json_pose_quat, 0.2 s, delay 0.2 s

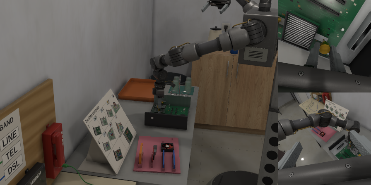R 331 25 668, 26 83 -50, 95 -30 -1, 110. L 576 187 84, 0 0 -100, -43 90 0, 23. Base. Camera -127 1975 893, 40 -85 -35, -90 -43 1
{"right": {"position": [0.331, 0.025, 0.668], "rotation": [0.299, -0.700, -0.510, -0.401], "gripper": 0.110}, "left": {"position": [0.576, 0.187, 0.084], "rotation": [0.001, 0.220, -0.975, 0.001], "gripper": 0.023}, "base": [0.000, 0.000, 0.000]}

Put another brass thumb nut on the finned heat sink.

{"left": {"position": [0.576, 0.188, 0.079], "gripper": 0.000}}
